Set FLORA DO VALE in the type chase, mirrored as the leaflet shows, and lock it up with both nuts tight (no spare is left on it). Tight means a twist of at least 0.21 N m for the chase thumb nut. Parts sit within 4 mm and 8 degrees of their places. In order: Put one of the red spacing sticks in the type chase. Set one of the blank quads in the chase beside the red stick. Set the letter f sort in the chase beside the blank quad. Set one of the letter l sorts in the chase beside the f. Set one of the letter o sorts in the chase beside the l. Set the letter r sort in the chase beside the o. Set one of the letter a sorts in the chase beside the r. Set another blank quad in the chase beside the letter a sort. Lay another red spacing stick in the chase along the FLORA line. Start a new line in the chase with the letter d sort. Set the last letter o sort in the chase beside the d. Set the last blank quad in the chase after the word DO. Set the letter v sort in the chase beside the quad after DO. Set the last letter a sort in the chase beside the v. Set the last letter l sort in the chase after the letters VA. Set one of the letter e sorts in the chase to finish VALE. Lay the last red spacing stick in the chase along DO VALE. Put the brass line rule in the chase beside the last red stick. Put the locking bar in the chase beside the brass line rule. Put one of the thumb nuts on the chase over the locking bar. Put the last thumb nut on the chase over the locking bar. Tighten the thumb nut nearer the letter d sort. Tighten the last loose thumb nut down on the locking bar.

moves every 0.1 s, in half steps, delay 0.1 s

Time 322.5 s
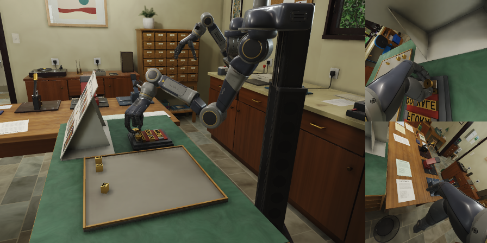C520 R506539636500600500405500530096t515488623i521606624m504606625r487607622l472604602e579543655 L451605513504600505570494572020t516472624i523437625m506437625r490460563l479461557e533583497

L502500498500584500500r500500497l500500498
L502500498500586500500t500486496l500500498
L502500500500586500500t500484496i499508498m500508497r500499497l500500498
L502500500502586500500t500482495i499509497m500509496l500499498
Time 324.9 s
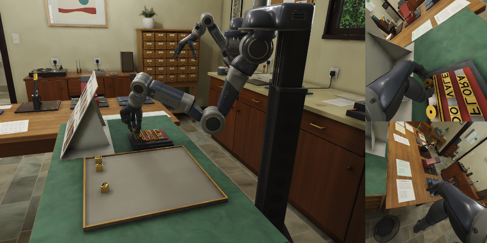C520 R506539636500600500405500530096t515488623i521606624m504606625r487607622l472604602e579543655 L451605512505600495565493424030t516477624i524431625m506432626r490457556l478459552e532584484

L500498498500416500500r500501504l501500503
L500500498500416502500r500500504l500500503
L500500498500416502500m501500500r500500502l500500502
L502500498500416500500r500500502
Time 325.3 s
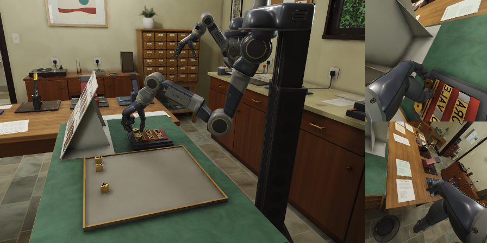C520 R506539636500600500405500530096t515488623i521606624m504606625r487607622l472604602e579543655 L451604512506600499597493479035t515479624i524429625m506428626r490459563l478460557e539587487

L502500498500416500500r500500502
L500498498500416500500r500500502l501500501
L500498498500416500500
L502500498500422500500r500501501
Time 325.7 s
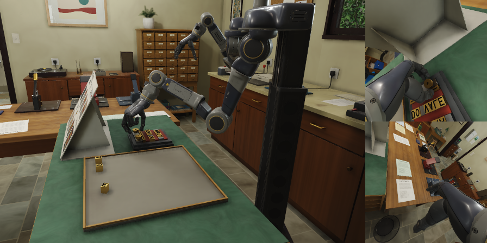C520 R506539636500600500405500530096t515488623i521606624m504606625r487607622l472604602e579543655 L451604512506600503591494541035t515479624i524429625m507428626r490459565l478460559e537586493

L502500498500450500500l500501501
hold
hold
hold
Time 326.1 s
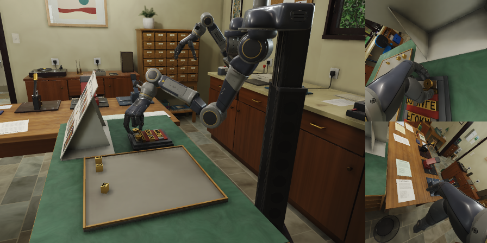C520 R506539636500600500405500530096t515488623i521606624m504606625r487607622l472604602e579543655 L451605513504600505569494572035t515479624i524429625m507428626r490460566l478461560e533583498

Lt499495500i500505500m500506500
hold
Li500505500m500506500
Lt500496500i500505500m500506500
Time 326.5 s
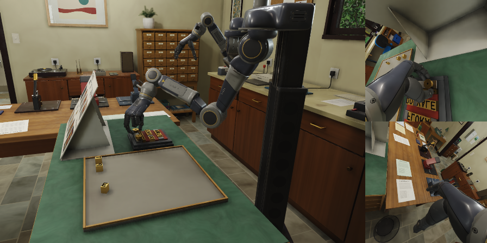C520 R506539636500600500405500530096t515488623i521606624m504606625r487607622l472604602e579543655 L451605513504600505569494572028t515475624i524432625m507432626r490460566l478461560e533583498

Lt500496500i500505500m500506500
Lt500499500i500505500m500501499
Lt500499500i500501500m499502499
Lt501490498i499504499m499506498r500500498l501499499
Lt502483495i498507497m499510496r500500497l501500497
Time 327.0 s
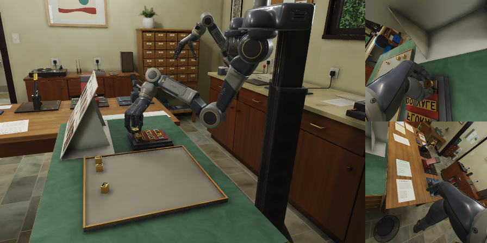C520 R506539636500600500405500530096t515488623i521606624m504606625r487607622l472604602e579543655 L451605512504600505569494572022t515474625i524436626m506436626r490460566l478461560e533583498

Lm500509497
L502500498500520500500t501484495i499508497m500510496r500500497l501500497
L502500498500554500500i499509498r500500497l501499497
L502500498500578500500t500484496
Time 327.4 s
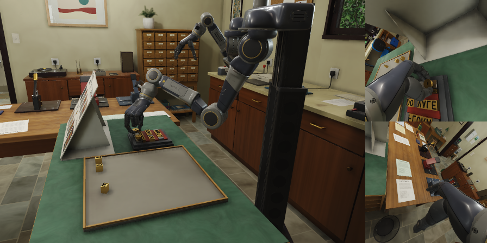C520 R506539636500600500405500530096t515488623i521606624m504606625r487607622l472604602e579543655 L451605513505600504577494563019t516471624i524437625m506437626r490460563l479461556e534583497

L502500500500586500500t500482495m500510496r500500497l500500498
L502500500500588500500t500480494i498510497m500511496l500500498
L502500498502588500500t501479493i498511496m499512495r500499497l500500498
L502500498502586500500l500499498
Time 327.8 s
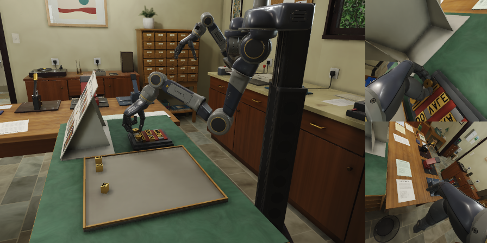C520 R506539636500600500405500530096t515488623i521606624m504606625r487607622l472604602e579543655 L451605513507600500600493503019t516471624i524437626m507437626r490460559l479460554e539587490

L504500499500586500500r500499498
L504500499500586500500t500479493r500499498l500499499
L502500498500588498500
L502500498500588498500
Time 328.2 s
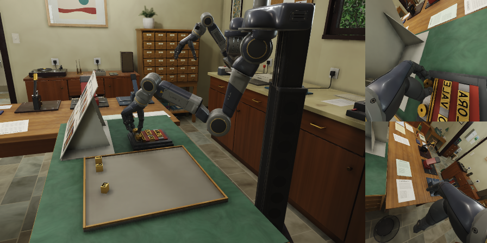C520 R506539636500600500405500530096t515488623i521606624m504606625r487607622l472604602e579543655 L451605513505600496586494449018t516471624i524438625m505437625r490459557l478459552e536586486

L503500497502586500500r500499499l500499499
L503500497502566500500
L503500497500532500500
hold
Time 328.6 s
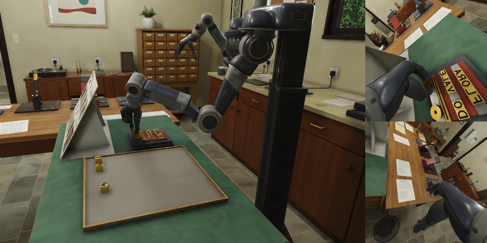C520 R506539636500600500405500530096t515488623i521606624m504606625r487607622l472604602e579543655 L451605513502600494539494408018t515471624i524438625m505437625r490458556l478458551e527582483

hold
L503498497500498498500t500484496i499508498m500509497r500499500
L503498497500494498500t500495499i500503499m500503499
L502498498500492500500t500501500i500499500m500499500r500501500
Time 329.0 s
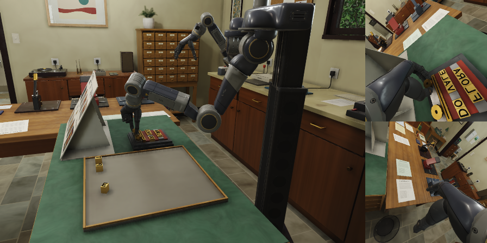C520 R506539636500600500405500530096t515488623i521606624m504606625r487607622l472604602e579543655 L451605513503600494538494408018t515471624i524438625m505437626r490458556l478458551e526582483

L502498498500488500500t500502500i500498500m500498500r500501500
L501498496500460500500t500503500i499497500m500497500
L500498498500430500500t501504500i499496500m500497500
L500498498500418500500t500505500i499493500m500494500r500500503l500502504
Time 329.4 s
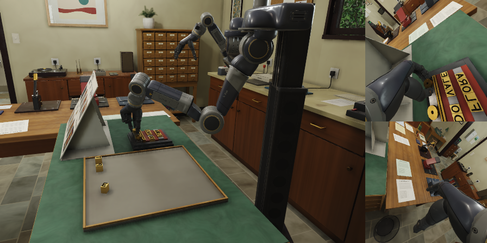C520 R506539636500600500405500530096t515488623i521606624m504606625r487607622l472604602e579543655 L451605513504600495559493419025t515474624i524434626m505434626r490458556l478458551e529583483

L500498498500416502500r500501503l500501503
L502498498500416502500t500502500m501496499r500501507l501502506
L502500498500416500500i500499500m501499499r499500504l501500503
L500500498500416500500r500500503l500500503
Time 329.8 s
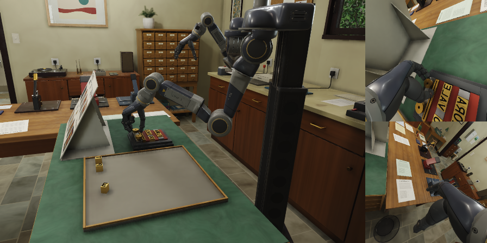C520 R506539636500600500405500530096t515488623i521606624m504606625r487607622l472604602e579543655 L451604513506600498595494471035t515478624i523428626m506428625r491459561l478460556e538587486

L500500498500416500500r500500502l500500502
L502500498500416500500r500500502
L502500498500416500500r500500502
L500498498500416500500r500500502l500500501
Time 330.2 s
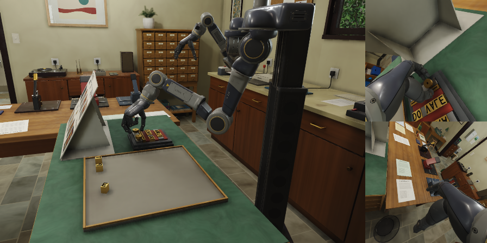C520 R506539636500600500405500530096t515488623i521606624m504606625r487607622l472604602e579543655 L451605513506600503594494534035t515478624i523428626m506428625r490459564l478460558e538586490

L500500498500420500500
L502500498500450500500
Ll501501501
hold
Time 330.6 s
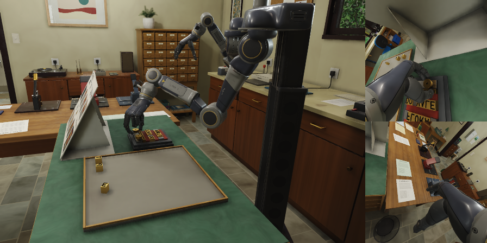C520 R506539636500600500405500530096t515488623i521606624m504606625r487607622l472604602e579543655 L451605513504600505569494572035t515478624i523428626m506428625r490459566l478460559e533583497

L501498496
hold
hold
Lt500495500i500506500m500504500
hold
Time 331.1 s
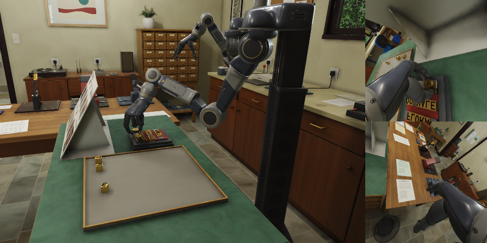C520 R506539636500600500405500530096t515488623i521606624m504606625r487607622l472604602e579543655 L451605513504600505569494572035t515478624i523428626m506428625r490459566l479461560e533583497

Lt500495500i500506500m500504500
Lt500496500i500506500m500505500
Lt500501500i500506500
Lt500501500i500507500m500505500
